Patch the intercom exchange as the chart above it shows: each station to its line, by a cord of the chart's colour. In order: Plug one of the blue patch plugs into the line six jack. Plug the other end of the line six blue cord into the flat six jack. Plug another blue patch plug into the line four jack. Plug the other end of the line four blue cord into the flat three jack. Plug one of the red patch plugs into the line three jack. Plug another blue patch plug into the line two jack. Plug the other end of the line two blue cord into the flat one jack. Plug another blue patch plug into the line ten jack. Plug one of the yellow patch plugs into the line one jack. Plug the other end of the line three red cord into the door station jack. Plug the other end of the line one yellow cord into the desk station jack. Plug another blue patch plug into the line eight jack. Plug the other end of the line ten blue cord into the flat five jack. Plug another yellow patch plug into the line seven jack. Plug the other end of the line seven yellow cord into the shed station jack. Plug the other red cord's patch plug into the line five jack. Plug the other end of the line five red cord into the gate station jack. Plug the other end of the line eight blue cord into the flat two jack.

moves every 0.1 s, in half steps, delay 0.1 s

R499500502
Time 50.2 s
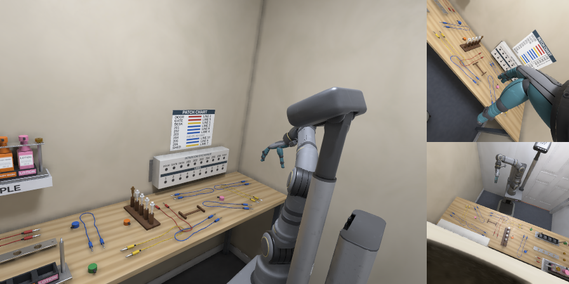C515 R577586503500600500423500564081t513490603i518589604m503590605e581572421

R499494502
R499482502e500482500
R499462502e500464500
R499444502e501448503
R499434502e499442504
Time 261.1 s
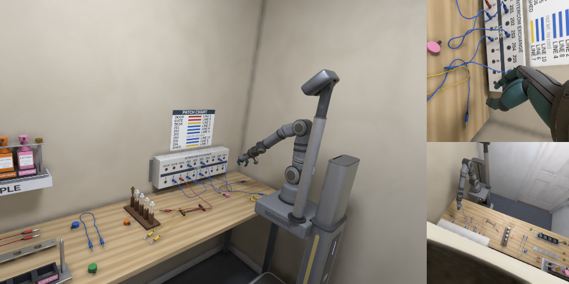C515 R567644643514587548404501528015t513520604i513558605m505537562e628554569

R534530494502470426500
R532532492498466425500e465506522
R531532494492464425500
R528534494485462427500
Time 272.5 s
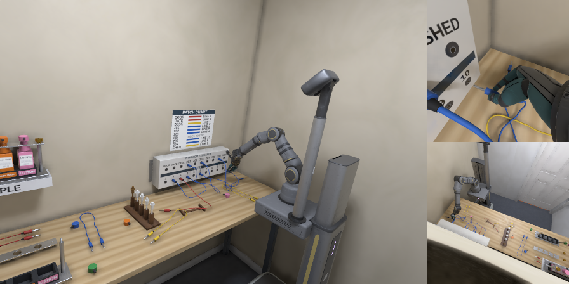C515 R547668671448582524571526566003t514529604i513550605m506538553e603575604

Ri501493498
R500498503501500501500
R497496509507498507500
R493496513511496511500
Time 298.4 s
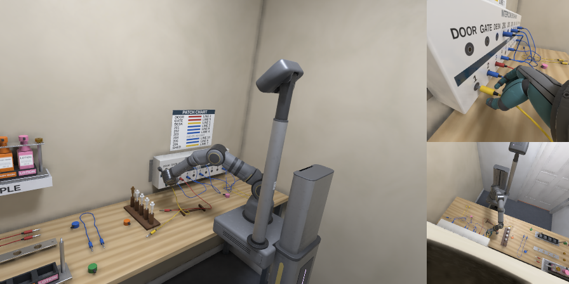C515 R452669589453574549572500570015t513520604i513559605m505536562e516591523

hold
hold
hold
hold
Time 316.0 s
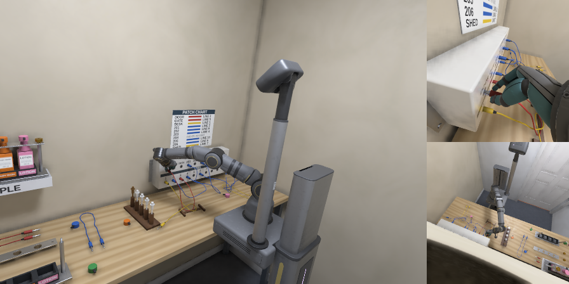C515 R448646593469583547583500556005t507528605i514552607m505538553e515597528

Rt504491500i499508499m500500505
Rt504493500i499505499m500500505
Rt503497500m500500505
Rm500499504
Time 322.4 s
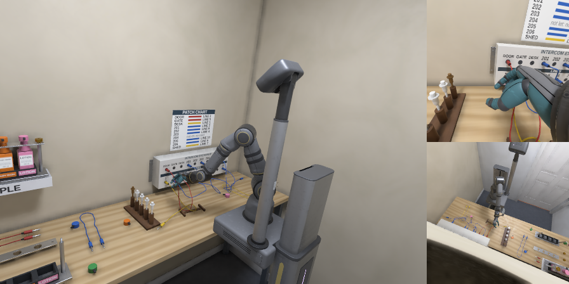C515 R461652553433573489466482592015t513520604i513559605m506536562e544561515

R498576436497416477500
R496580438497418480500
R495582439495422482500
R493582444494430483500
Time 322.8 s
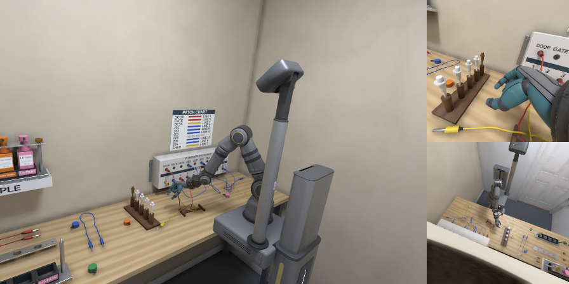C515 R462664542453580463428490569015t513520604i513559605m506536562e540564523

R492578451495442485500e448554542
R491572458496454487500e451552528
R491560466497470492500
R493546476
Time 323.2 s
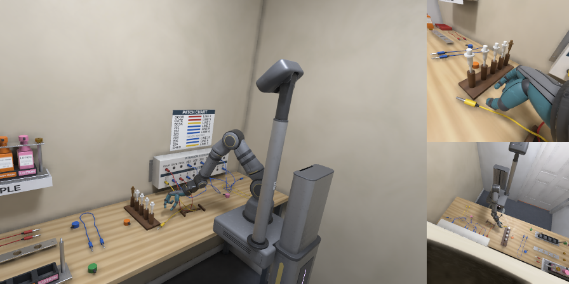C515 R461676533475582449409498542015t513520604i513559605m506536562e533572530

R495528485
R498514493
hold
hold
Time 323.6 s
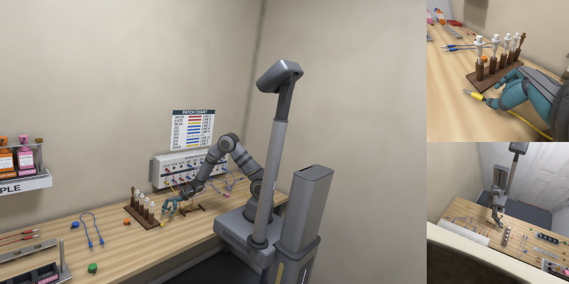C515 R460682530480582446406500535015t513520604i513559605m506536562e529576531

hold
R501508499500502500500
R501516493500504500500
R498530487
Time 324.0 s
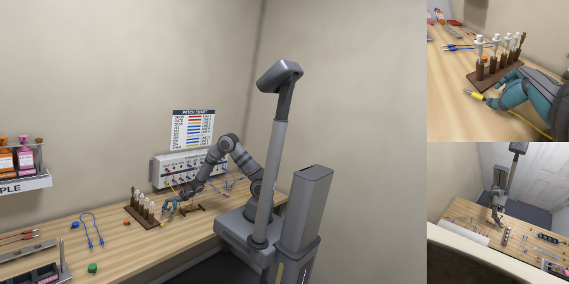C515 R460683530480582446407500536015t513520604i513559605m506536562e528577531

R495538485
R495538485
R497536486
R497528489
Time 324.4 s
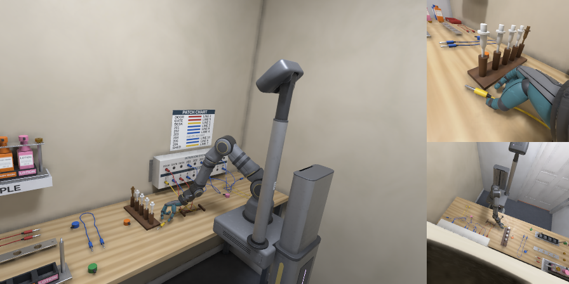C515 R460688527479582447407500537015t513520604i513559605m506536562e526580531

R497522494
hold
hold
Rt500501500i500499500
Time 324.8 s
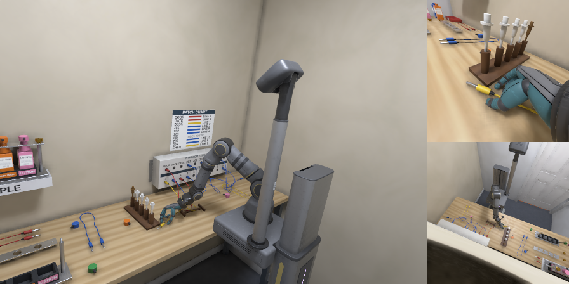C515 R459691526479582447407500537016t513519604i513559605m506536562e523583531

Rt500508499i501493499m500500499
Rt500513497i501488497m500500497
Rt500515496i501486496
Rt499498501i499502501m500500502
Rt499496503i499503503
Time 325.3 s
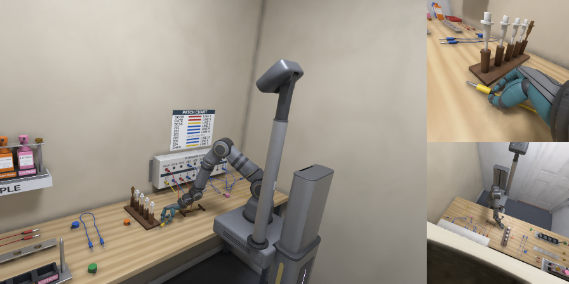C515 R459692526479582447407500537000t514530602i514548603m506536559e523583531

Rt499495502i499504502
Rt500504499i501496499m500501499
Rt500510497i502490497m500500497
hold
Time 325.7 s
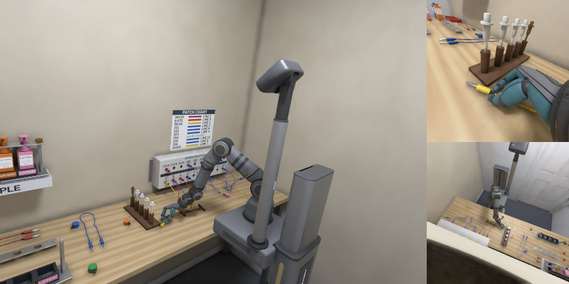C515 R459692526479582447407500537003t514528604i513550605m506536562e523583531

Rt499505499i500496499m500500497
Rt499501500i500499500m500500497
hold
Rt499502500m500500498
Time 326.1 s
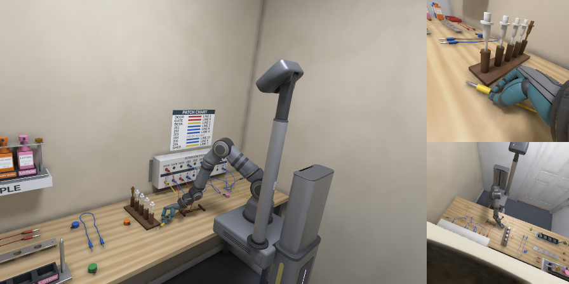C515 R459692526479582447407500537000t514531603i514547604m506536558e523583531

Rt499503499i500496499m500500498
Rt499505498i500494498m500500498
R506500503t500507498i501493498m500500498
R509500506i501492497
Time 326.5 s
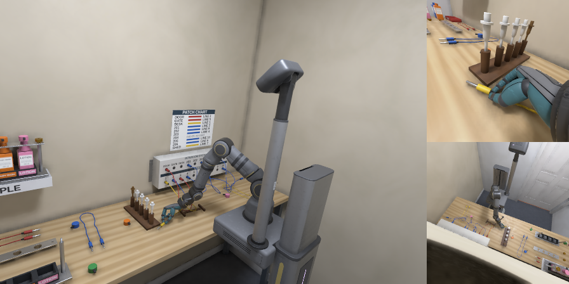C515 R459692526479582447407500537000t514531603i514547604m506536556e523583531

R519498510t500508498m500501498
R523498514
R529498516
R530500518
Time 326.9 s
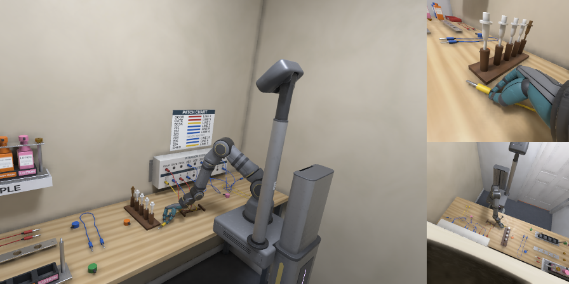C515 R461692527479582447407500537000t514532604i514546604m506537553e524583532

R527500515
R521500512
hold
hold
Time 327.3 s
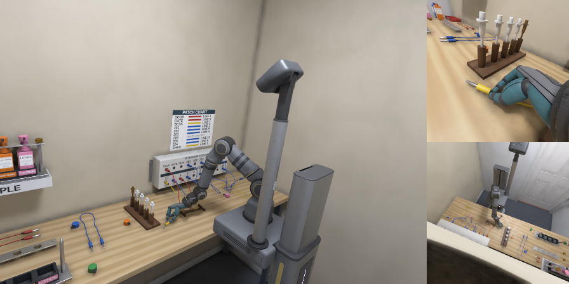C515 R465692529479582447407500537000t514532604i514546604m506538553e525582533

hold
hold
hold
Rt500503499i501497499m500500502
Rt499494500i500505500m500498504
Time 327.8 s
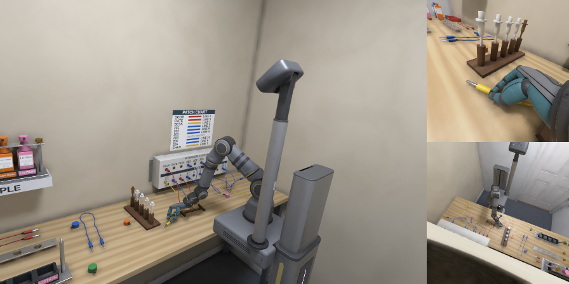C515 R466692530479582447407500537000t514532604i514546604m506538553e525582533

Rt499489501i499511501m499499508
Rt499488501i499512501
Rt499489501
R501500501t498491500i499506500m500500502
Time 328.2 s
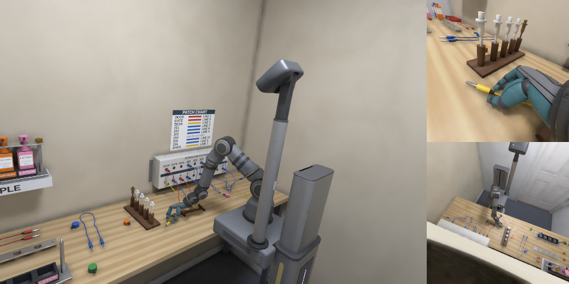C515 R466692530479582447407500537011t514523604i513556605m505536561e525582533

Ri499504500m500500501
hold
hold
Rt500503500i500498500
Rt500509499i501494499m500500498
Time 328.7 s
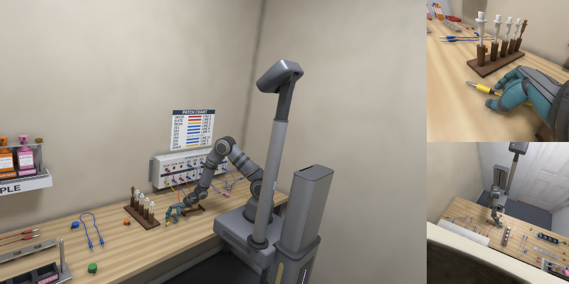C515 R466691530479582447407500537018t513517604i513559605m505536562e525582533

Rt500513498i501490498m500500497
Rt500511498i501491498
Rt499495501i499505501m500500502
Rm500500502
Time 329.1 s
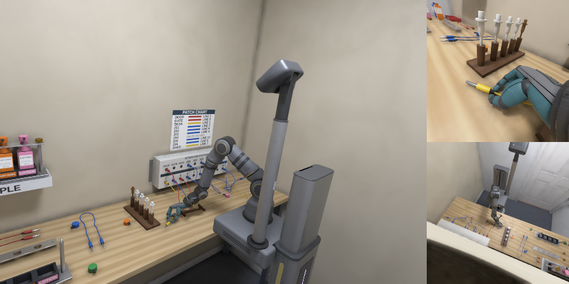C515 R466692530479582447407500537002t513528603i514551603m505536559e525582533

Rm500500502
Rt499495501
R499500496t499496501m500500501
R493500487500498500500
R490500479500496500500
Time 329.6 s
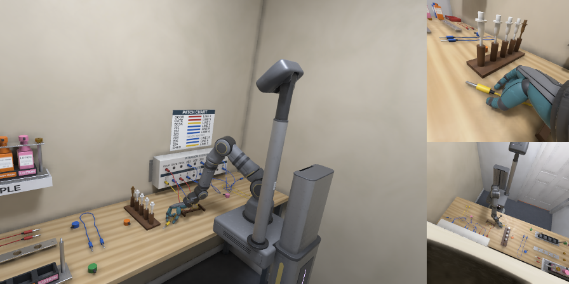C515 R466691530479582447407500537014t513521604i513558605m505536562e525582533

R487504473500494500500
R488506475500494500500
hold
hold
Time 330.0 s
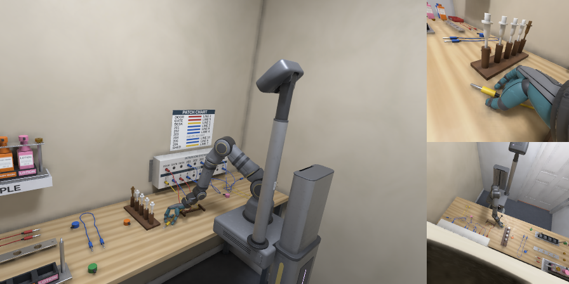C515 R464691527480582446406500535016t513519605i513559605m505536562e525582532

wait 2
Rt498500499
Rt498501499
Rt499506500i500496500
Rt499505500
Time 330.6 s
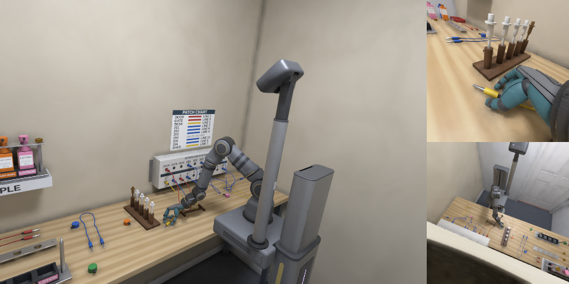C515 R464692526481582446406500534017t513518604i513558605m505536562e524582532

Rt499505500i500496500
Rt499505500i500495500
Rt499505500i500495500
Rt499505500i500494500
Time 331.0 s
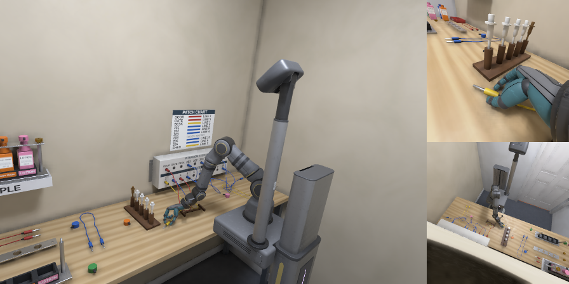C515 R464691526480582446406500534010t514523605i513556606m505536562e524582532

Rt499506500i500493500
Rt499506500i500493500
Rt499506499i501491499
Rt500503499i501493498
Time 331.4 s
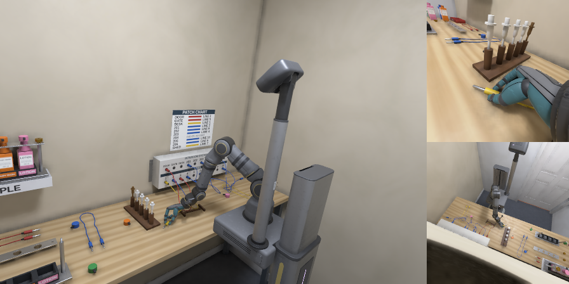C515 R464691526480582446406500534003t513529605i513552607m505536562e524582532

Rt500508497i502488496m500500499
Rt501514495i503483494m500500497
Rt501518493i503480492
Ri502481492m500500497
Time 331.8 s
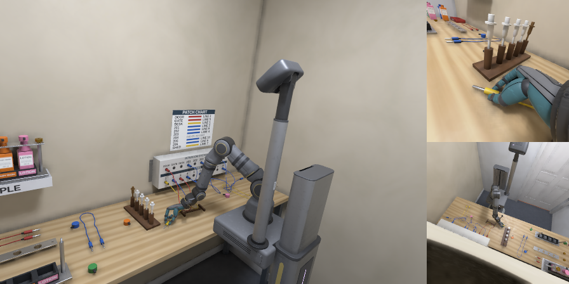C515 R464692526480582446406500534001t514530605i515550606m505536560e524582532

Rt500516494m500500497
hold
Rt501516494m500500497
hold
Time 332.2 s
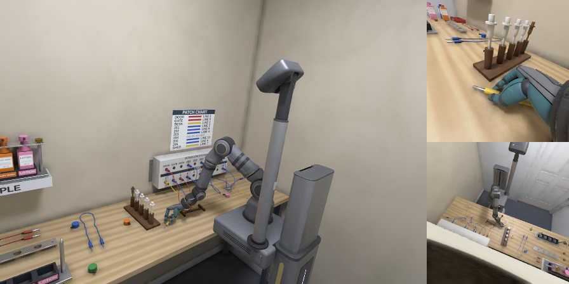C515 R464691525481582446406500534001t513530604i514550606m505536557e524582532

hold
R503486500t502517494m500500498
R503462503500502500500
R503426508502510507500e538446478
R505394521505522515500t502512496i502487495m500501498e556426465
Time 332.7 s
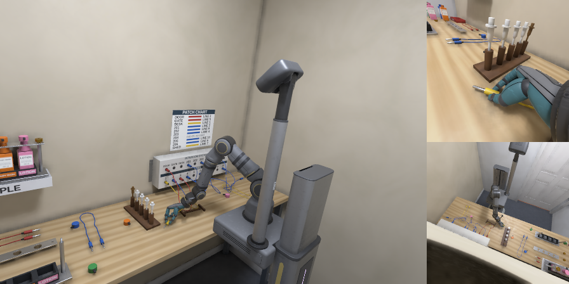C515 R464689525481582446406500534001t513529605i513550606m505537554e525581532

R508374535509538525500t501508498i501491497
R511362549512552534500m500501499
R512362562515562537500t501511497i502489497
R514368569518566536500t501513496i502488496
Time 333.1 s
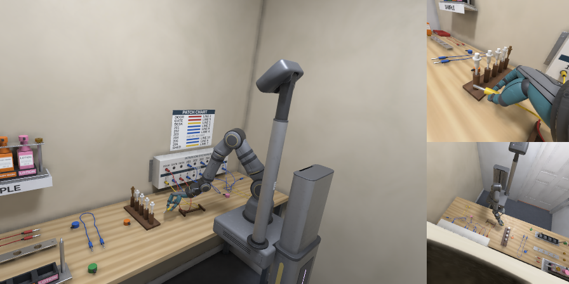C515 R464670531460580456416486552003t513528605i513550606m505538553e535569526

R515378573519570532500t501514495i502486495
R517386578519572529500t502516494i503484494
R521396582517574525500t502517493i503483493
R525406586514576520500t502518493i503482493
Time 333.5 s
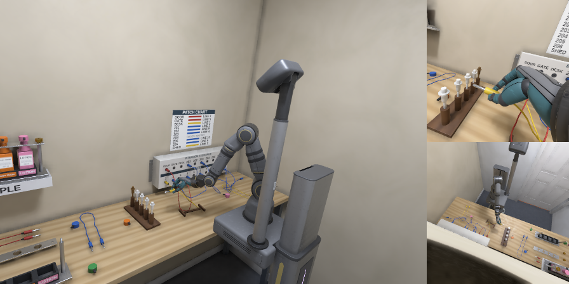C515 R465650543435574483443467576002t514529605i514550606m505538553e548560518

R530420590510580515500t502517494
R536432593504580510500
R538444596497582506500
R541456595490580502500
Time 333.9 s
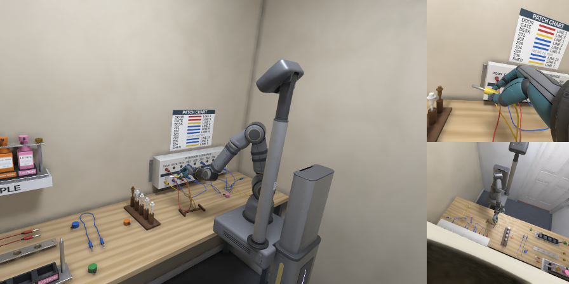C515 R470638558429568516481459589002t514529605i515550606m505538553e555556514

R540468594483580500500
R540480594477578500500
R538496596472576500500
R540510597467574499500
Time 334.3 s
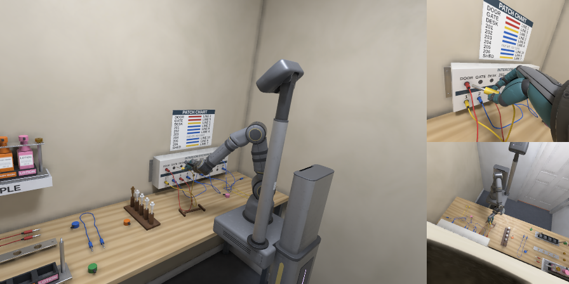C515 R476632573440570538520467592002t514529605i515550606m505538553e556556514

R537528594463572498500t502515495i500484494
R531544594460570498500t502510497i500489496
R513556593459564502500t502509497i501491497
R493558593461556506500t501510497
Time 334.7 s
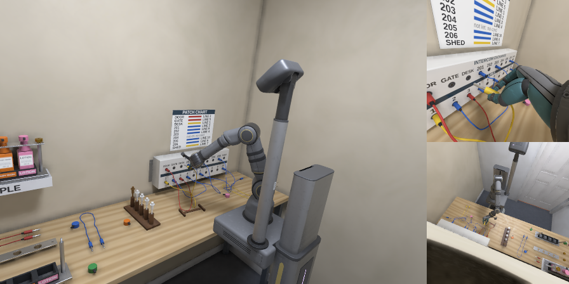C515 R482637588457579544554484583003t515529605i513550606m505538553e549559517

R475552587469542509500t501512496i502488496
R464542574479528507500t501513495i502487495
R464530557t501515495i502485495
R471520542494506503500t501516494i503484494
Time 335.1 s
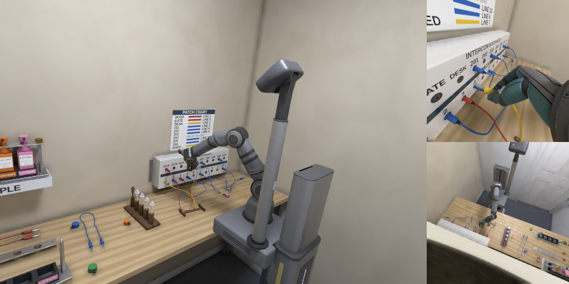C515 R479645600463584540572498570002t515529605i513550606m505538553e537567525

R481512526t501518493i503482493
hold
Rt500512496i501486495
Rt500508498i501491497
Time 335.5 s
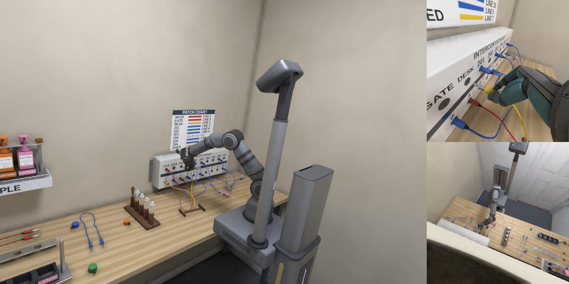C515 R476647604463584539573500569002t515530604i513550606m505538553e533571529

hold
hold
R496498507
R490496513499496499500
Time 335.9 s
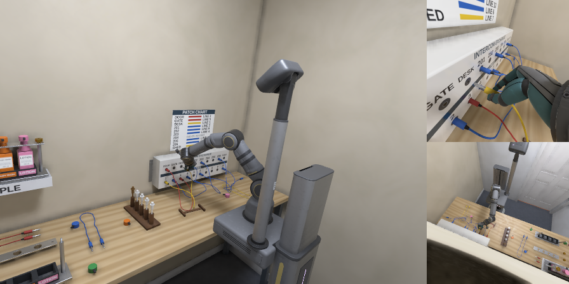C515 R476647605463584539573500569003t515528605i513550606m505538553e533571529

R488496516
R486496517
R488498516
R488500516t499510497m500500501
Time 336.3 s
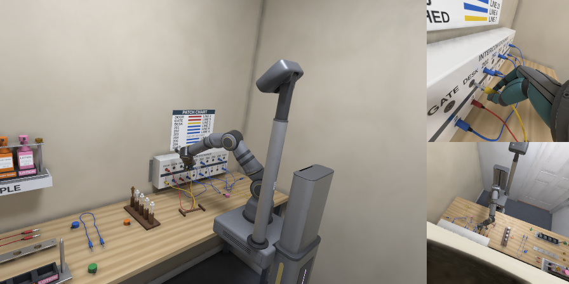C515 R474647607463585538572500570003t515528605i513550606m505538553e532572530

R489500514
R490500513
R493500510
R493498507
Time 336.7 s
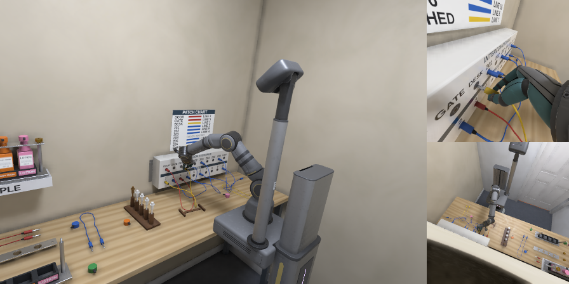C515 R472647609463585538572500570003t514529605i513550606m505538553e531574531

R494498506
R493498507e491508497
R494500509t501510497i502490497
R494500509t502512496i502488496
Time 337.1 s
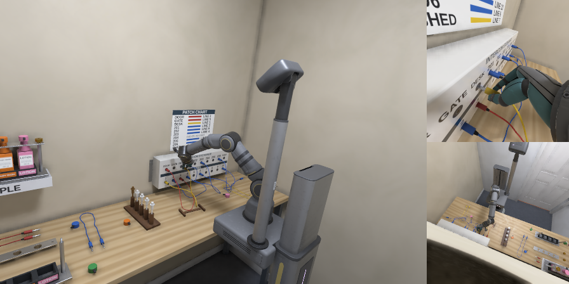C515 R471647609463585538572500570003t513529605i513550606m505538553e530575532

R494500509t502513495i502486495m500500499
R492500509t502515495i502485495
Rt503516494i503483494
Rt503518494i504482493
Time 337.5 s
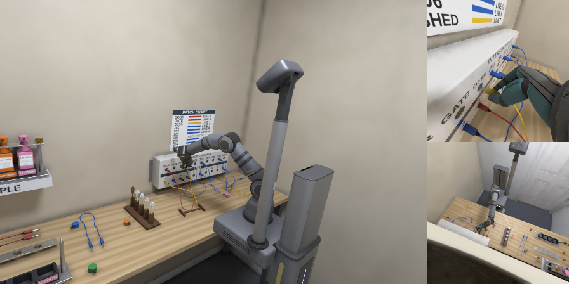C515 R470647610463585538572500570002t513530604i513550606m505538553e529576532

hold
Ri501481493
Rt502517493i497481492
hold
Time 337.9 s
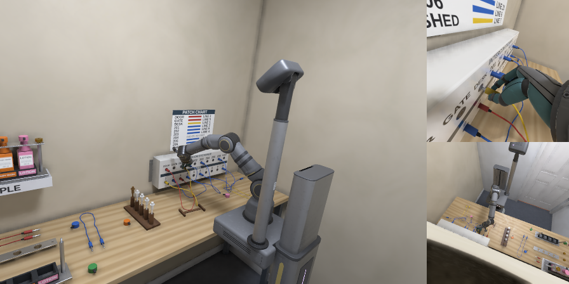C515 R470647611463585538572500570002t513530605i514550606m505538553e529577532

Rt504513496i502487496
Rt503508498i500492498
Rt501503499i500497499
Rt499500500i500500499
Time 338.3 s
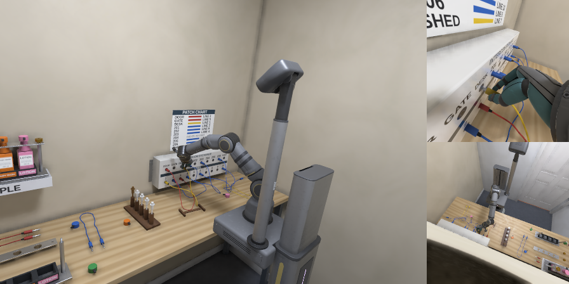C515 R470647611463585538572500570003t512529605i514551607m505538553e529577532

Rt500499500i500501500
Rt500498500i500501500
Rt500498500i500502500
Rt500495499i499505499m500500501
Rt500493500i499507499m500500502
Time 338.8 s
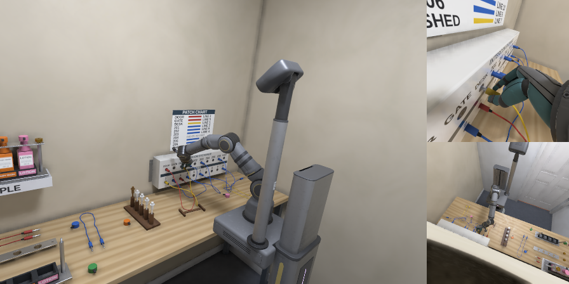C515 R470647611463585538571500570007t512526605i514553606m505538553e529577532

Rt501494500m500498506
Ri500503500m500499507
Rm500499506
Rm500501504
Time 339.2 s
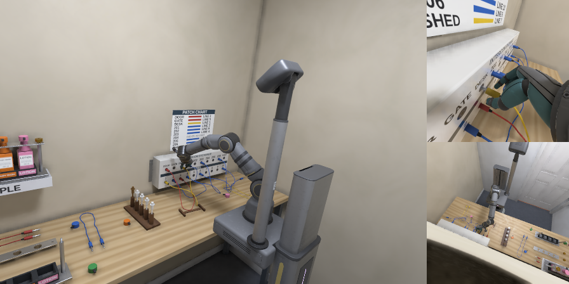C515 R470647611463585538572500570015t512520605i513559606m505536559e529577532

R503498500i499499500m500500502
R511500491509502508500
R520504483517502517500i500499500m500500501
R525506477526504525500
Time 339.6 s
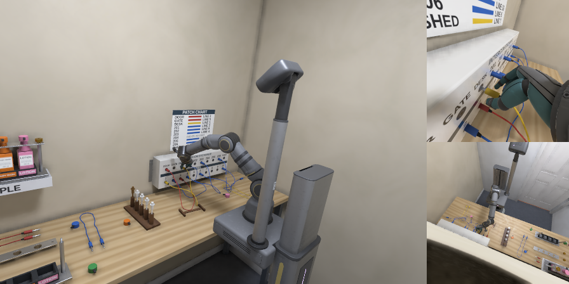C515 R470647610462583540572500570015t513520605i512559606m505536562e529576532

R525508477527504526500
R518506484520502522500
R510504490
hold
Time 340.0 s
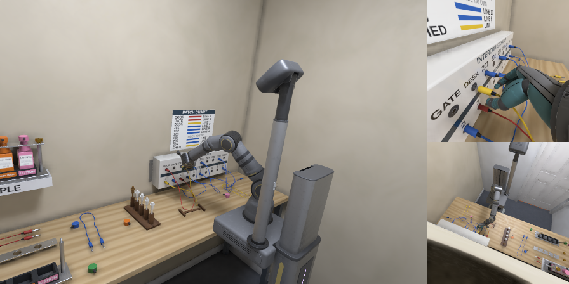C515 R473647607453572551573500569015t513520605i513559606m505536562e530573525

hold
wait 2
Rt500503500i500496500
Rt500506500i500494500
Ri500494500
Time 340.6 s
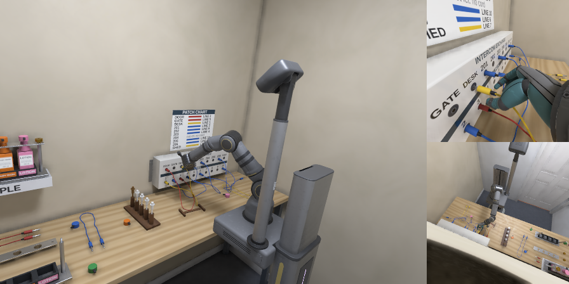C515 R473648607451571551573500569014t513520605i513558606m505536562e530572524

Rt500505500i500494500
Rt500505500i500493500
Rt500505500i501493500
Rt500505500i501493500
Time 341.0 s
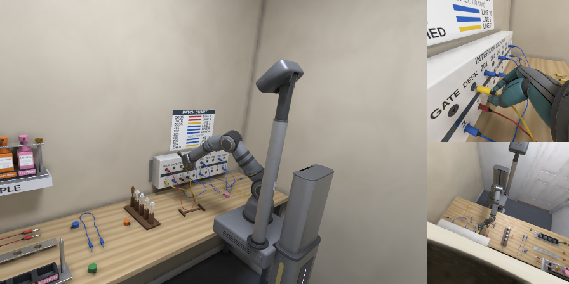C515 R473648607451571551573500569004t513527605i513550606m505536562e530572524

Rt500505500i501494499
Rt500503500i500497499
R496500507t501509497i502489496m500500499
R489500512t501516494i503483493m500500497
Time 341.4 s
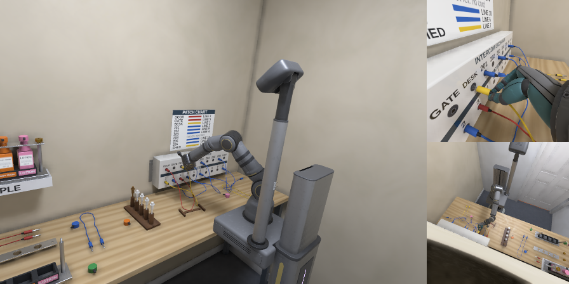C515 R474648607451571551573500568000t513530605i514545606m505536562e530572524

R483500517t502521492i504479491
R479500522500500500500m500500497
R474500524m500500497
R472502526
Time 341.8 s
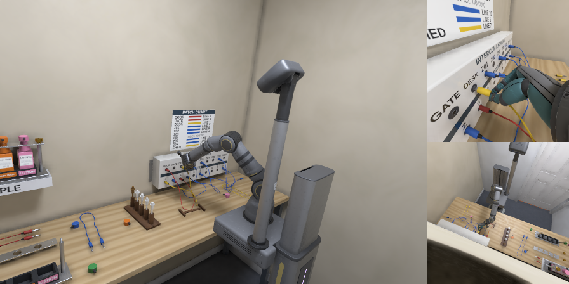C515 R473647608452571552573500568000t511530605i514543605m505536559e530573525

R476502522m500500497
R482500516
hold
Ri504480491m500500498
